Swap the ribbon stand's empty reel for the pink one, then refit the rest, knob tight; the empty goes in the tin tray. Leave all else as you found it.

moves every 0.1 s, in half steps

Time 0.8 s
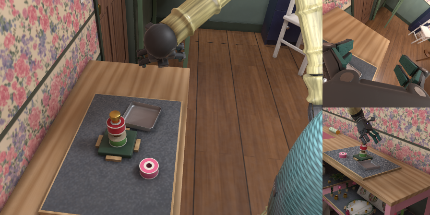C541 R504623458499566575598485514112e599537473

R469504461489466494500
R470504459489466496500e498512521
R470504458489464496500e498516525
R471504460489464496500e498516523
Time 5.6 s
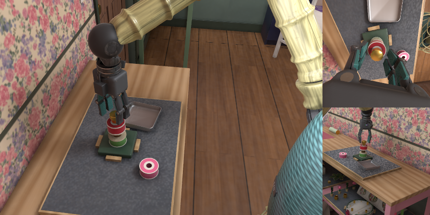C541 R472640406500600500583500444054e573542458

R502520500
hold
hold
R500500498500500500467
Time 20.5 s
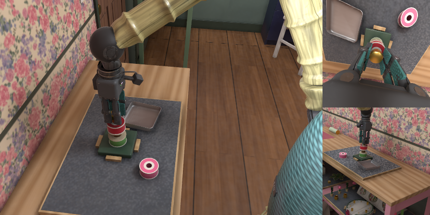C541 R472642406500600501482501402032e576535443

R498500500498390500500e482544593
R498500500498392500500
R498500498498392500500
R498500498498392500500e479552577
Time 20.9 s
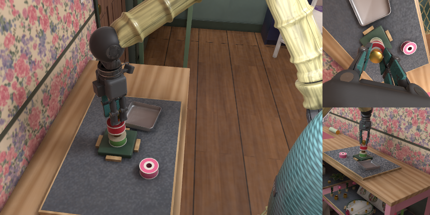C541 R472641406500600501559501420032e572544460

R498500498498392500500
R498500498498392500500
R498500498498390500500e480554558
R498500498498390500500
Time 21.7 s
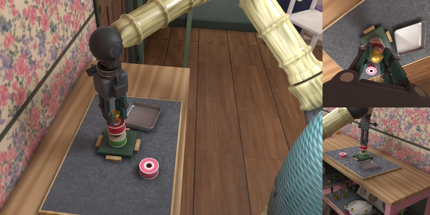C541 R472641406500600501570499572032e563566482

R500500500498392500500
R500500500498392500500e483548529
R500500500500392502500
R500500500500392502500e484548525
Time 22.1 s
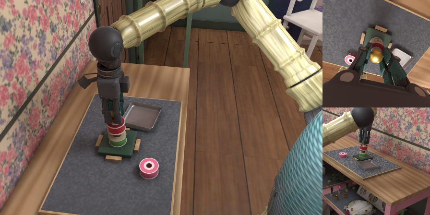C541 R472641406500600500506500600032e560575488

R500500500500392500500
R500500502500402500500
R500500502500442500500
hold
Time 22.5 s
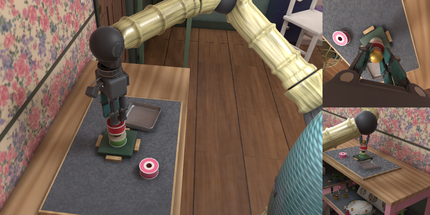C541 R472641406500600500435500576032e557582492

hold
R500500500500500500500
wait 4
R500500500500500500500
hold
hold
hold
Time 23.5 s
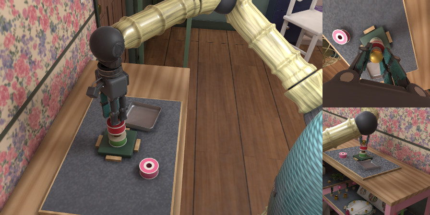C541 R472641406499600500434500575032e557582492

R500500502500502500524
R500500502500510500500
R500500502500548498500
R500500498500586498500e509468484
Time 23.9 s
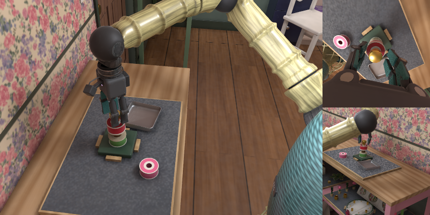C541 R472641406500600500454500589056e558581491

R500498498500604500500
R502500498500608500500e517458479
R502498500500610500500
R500498500500610498500e518456475
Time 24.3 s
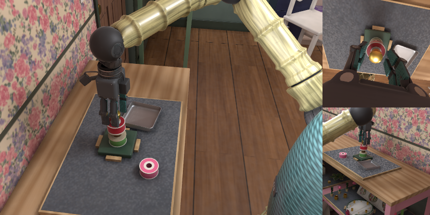C541 R472641406500600500534500594056e561571486

R500498498500610498500
R500500498500610500500e517454469
R500498500500610500500
R502498500500610500500
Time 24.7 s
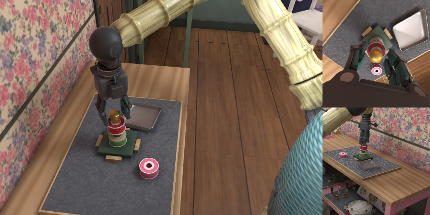C541 R472641406500600500592500538056e565561479

R500498498500610500500e521452456
R500498498500610500500
R500500500500610498500
R502498500500610498500e518452442
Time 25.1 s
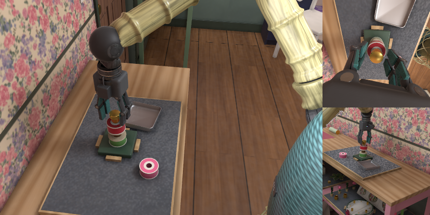C541 R472641406500600500590500457056e570550468

R500498498500610500500
R500500500500610500500
R500500500500610498500e518456428
R500498498500610498500
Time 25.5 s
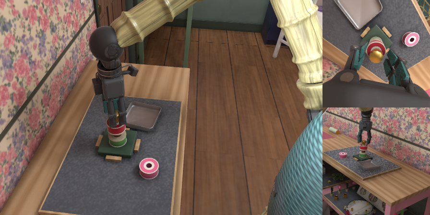C541 R472641406500600499529499404056e574540454

R500498500502610500500e516462418
R502498500502608500500
R502500500500608500500
R500500500500610500500
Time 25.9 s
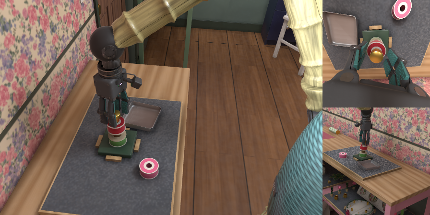C541 R472641406500600500458500409056e577533435

R500498498500610498500
R500498498500610498500e507486403
R500500500500610500500
R500500502502610500500
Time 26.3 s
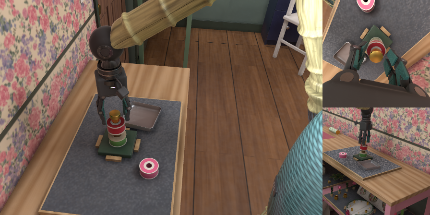C541 R472641406500600500402500481056e579529413

R500500500502610500500e502504398
R500500498500604500468
R500500500500566500500e499506449
Re500500502
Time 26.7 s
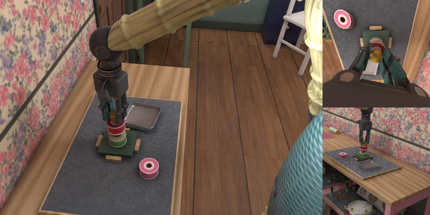C541 R472641406500600500409500541031e579530395

R500500500500476500500e500494555
R500500500500440500500
R500500500500422500500
R500500500500408500500
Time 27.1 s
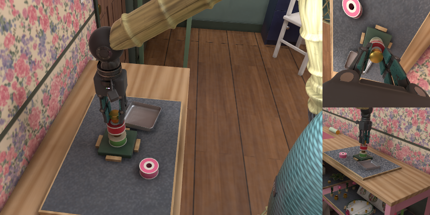C541 R472641406500600501400500497031e579529408

R500500500498396500500e494504607
R500500500498390500500
R500500500498390500500
R500500500498390500500e488526608
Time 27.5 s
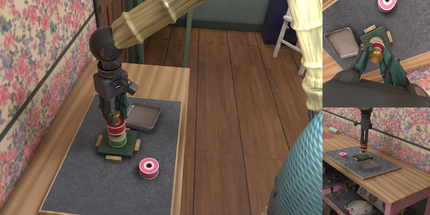C541 R472641406500600501434501425031e578531429

R500500500498390500500
R498500500498390500500
R498500500498390500500e480540595
R498500500498390500500
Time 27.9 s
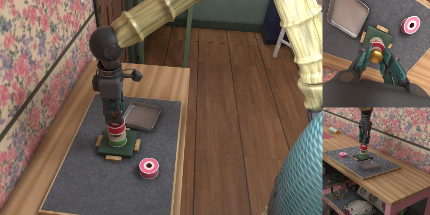C541 R472641406500600501512501401031e575538449

R500500500498390500500
R500500500498390500500e480550581
R500500500498390500500
R500500500498390500500e477554567
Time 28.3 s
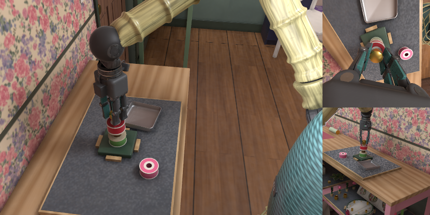C541 R472641406500600500582500442031e571548466

R500500500500390500500
R500500500500390500500e479554556
R500500500498390500500
R500500500498390500500
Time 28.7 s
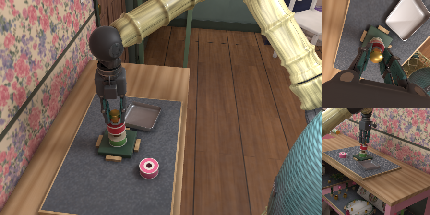C541 R472641406500600500599500511031e566559477

R500500500500390502500e481552540
R500500500500388502500
R500500500498388500500
R500500500498390500500e481548532
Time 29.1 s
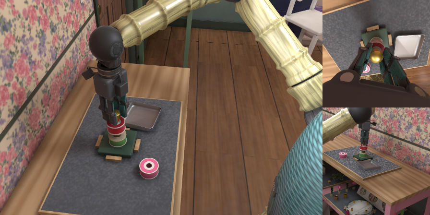C541 R472641406500600500549500587031e562569485

R500500500500390502500
R500500500500392502500e484546525
R500500500500394500500
R500500500500394500500e485542519
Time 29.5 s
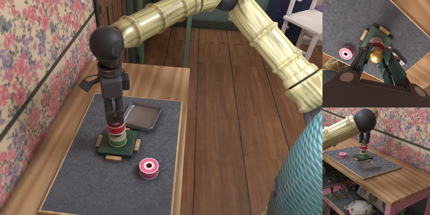C541 R472641406500600500470500596031e558579490

R500500500500398500500
R500500500500432500500
R500500500500472500500
hold
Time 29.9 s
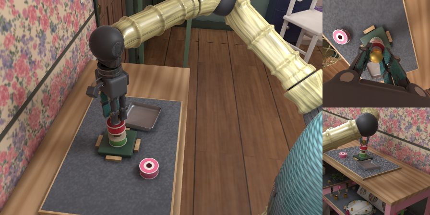C541 R472641406500600500434500575031e557584492

hold
R500500500500500500500
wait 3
R500500500500502500525
hold
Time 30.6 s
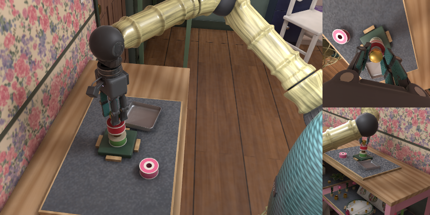C541 R472641406500600500434500575048e557584492

R500500500500510500500
R500500498500546500500
R500498498500584500500e510470488
R502498498500602498500
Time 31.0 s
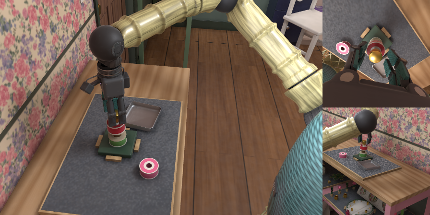C541 R472641406500600500472500596056e558581491

R502500500500604498500
R500500498500606500500e517460479
R500498498500610500500
R500498500500610500500e518456475
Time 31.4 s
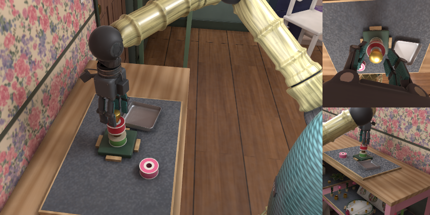C541 R472641406500600500551500586056e561572486

R502498498500610500500
R502500498500610500500e519454468
R500500500500610500500
R500500500500610498500
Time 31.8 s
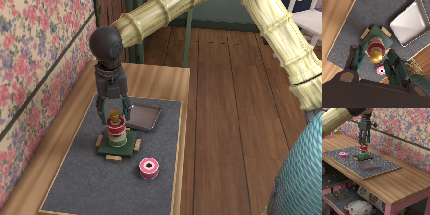C541 R472641406500600500598500520056e565561479

R500498500500610500500e519452458
R500498498500610500500
R500498500500610500500
R500498498500610500500e520452442
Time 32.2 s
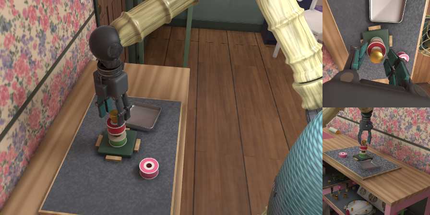C541 R472641406500600500586500450056e570550468

R502498498500610498500
R500500500500610498500
R500498500500610500500e518454428
R502498498500608500500
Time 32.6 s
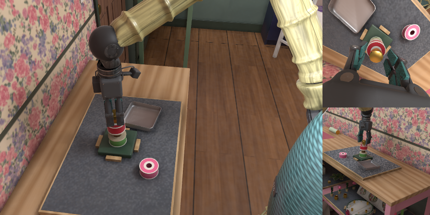C541 R472641406500600500510500401056e574540454

R500500500500608500500
R500500500500610498500e515466412
R500498498500610498500
R500498500502610500500e512476407
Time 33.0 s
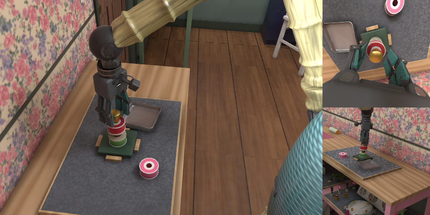C541 R472641406500600499441499419056e577533435

R500498500502610500500
R500500500500610500500
R500500500500610500500
R502500500500608498500
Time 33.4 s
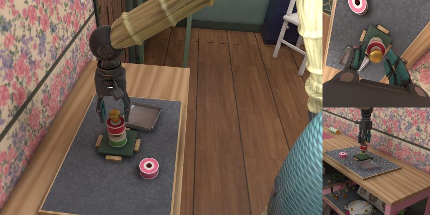C541 R472641406500600500400500500056e579529413

R502500500500606498468e501504404
R500498500500572500500e501504445
R500500500e499500496
R500500502500480500500e499496551
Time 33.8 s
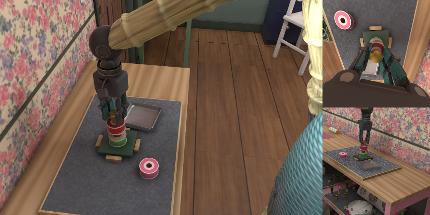C541 R472641406500600500408500539032e579530401

R500500502500444500500
R500500502500424500500e498500582
R500500500500408502492
R500500500500396502500e493510601
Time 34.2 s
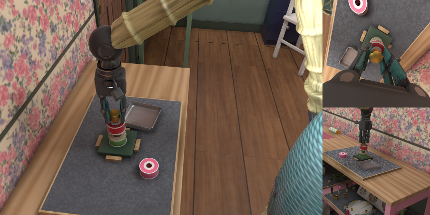C541 R472641406500600501402500479032e579530417

R500500500498390500500
R498500500498390500500
R498500500498390500500
R498500500498390502500e485534600
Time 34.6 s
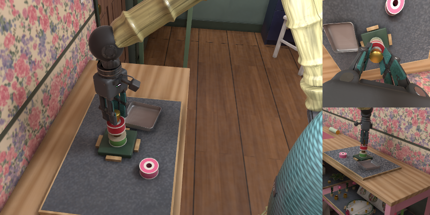C541 R472641406500600501450501414032e576534438

R498500500498390500500
R498500500498390500500
R498500500498390500500e481546589
R498500500498388502500
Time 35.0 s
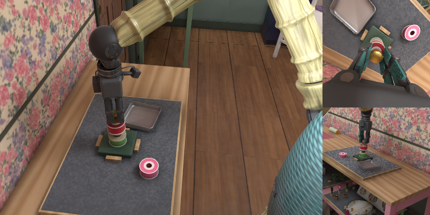C541 R472641406500600501530501405032e573542457

R498500500498388500500
R498500498498390500500e478554569
R498500498498390500500
R498500500498390500500e480556560
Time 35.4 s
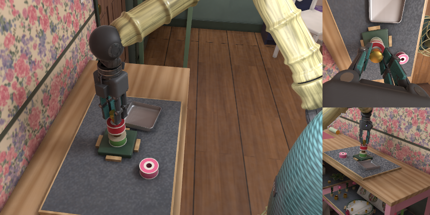C541 R472641406500600501591500459032e569553471

R498500498498390500500
R498500498498390500500
R500500498498390500500e479552544
R500500500500390500500
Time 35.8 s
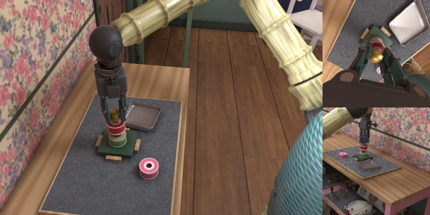C541 R472641406500600500592500539032e564564481

R500500500500388500500e480552536
R500500500498388500500
R500500500498390500500e482548527
R500500500500390502500
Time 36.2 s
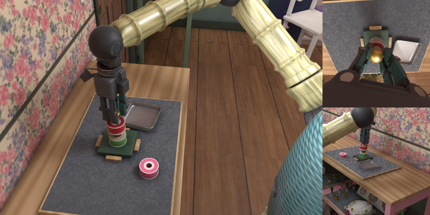C541 R472641406500600500532500595032e560574488

R500500500500392502500e484544523
R500500500500394500500
R500500500500394500500e485542517
R500500500500396500500
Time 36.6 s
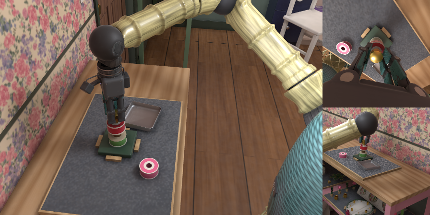C541 R472641406500600500454500589032e557583492

R500500502500426500500
R500500500500470500500
R500500500500494500500
hold
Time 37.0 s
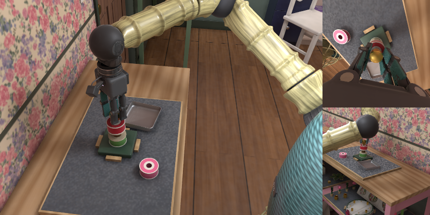C541 R472641406500600500434500575032e556586493

R500500500500500500500
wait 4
R500500500500502500524
R500500500500510500500
R500500500500546500500
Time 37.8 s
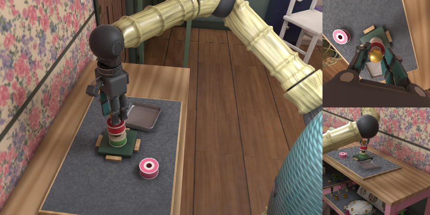C541 R472641406500600500434500576040e556586493

R502500498500584500500e510470488
R502500498502602498500
R500500500500598498468e513464483
R500498498500562500500
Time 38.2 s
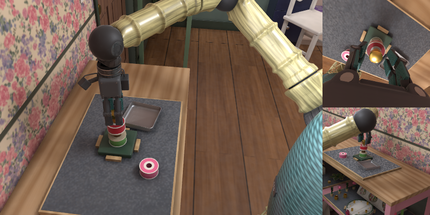C541 R472641406500600500499500600056e559579490

R502498498500516500500
R500498500500460500500
R500498500500416502500e487534517
R500496500500396502500
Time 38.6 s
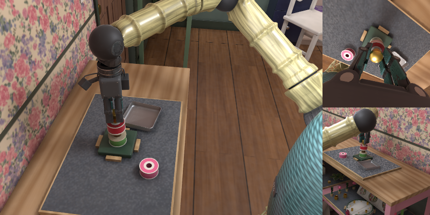C541 R472640406500600500477500597031e558581491

R500498500500400500500e484538513
R500498500500438500500
R498498500500478500500
hold
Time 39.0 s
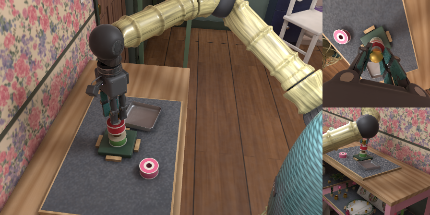C541 R472640406500600500434500575031e556586493

hold
R500486500500518500500
R506476501500534500500
R541486503502534502500
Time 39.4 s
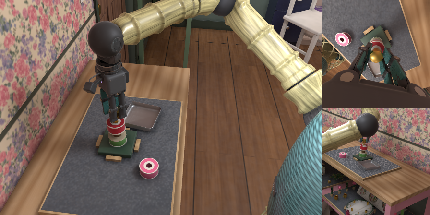C541 R472638406500600499444501583031e557584492

R580510502500528502500e547488534
R594532506500526500500e549502546
R592548506500526498500
R587560501499526496500
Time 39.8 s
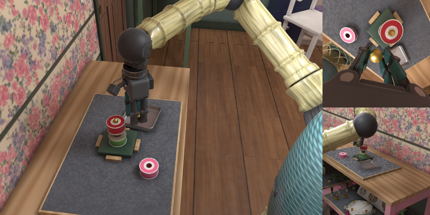C541 R490644407499600500462499592031e567582501

R584568502500526498500
R570578504498526498500e524520530
R553584503498526498500e510528525
R528570499500530498500
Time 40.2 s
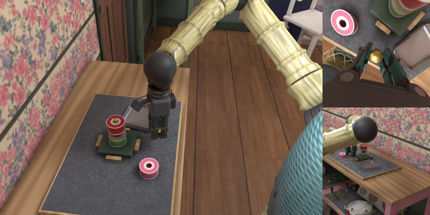C541 R504659408500600500478500598031e573586507

R510548498500532498500
R502530498500522500500
R500520500
R500510500
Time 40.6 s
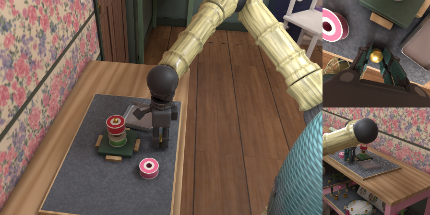C541 R506669408500600500497500600031e572586507

hold
hold
R502500500500500500517
hold
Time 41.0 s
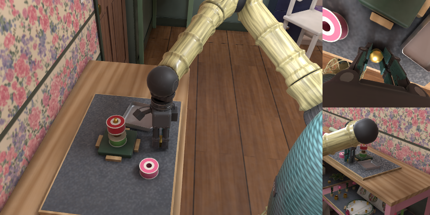C541 R507670408500600500496500600036e572587507

hold
hold
hold
hold
R500482500
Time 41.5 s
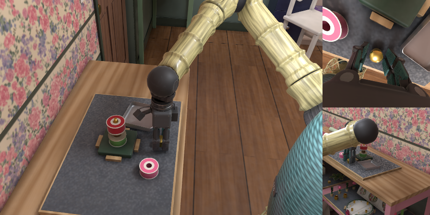C541 R507670408500600500496500600048e572587507

R500464500e510490500
R500456498e510488498
R494458499500500502529e510486496
R471448499500500512500e509482494
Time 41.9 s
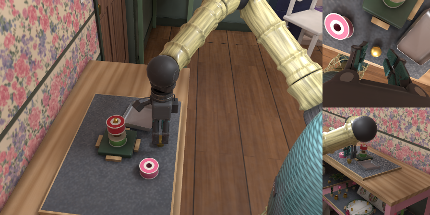C541 R506662408499600500496500600053e574584506

R447438497500500522500
R430440494499500527500
R420446496499500529500
R416450496499500529500e494488487
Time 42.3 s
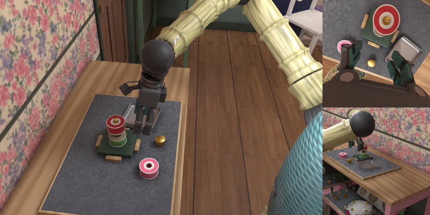C541 R490647407479598499496500600077e575579504

R416454494499500529500e490494488
R414466495499500531500e485496486
R420480496499500529500e486500488
R451510496499500518500e487506494
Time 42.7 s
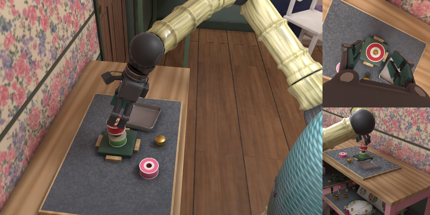C541 R473641406460592498496500600077e572578501

R482536499e488514502
R498540500e493514505
R502532500e494510503
R502516498e496506503
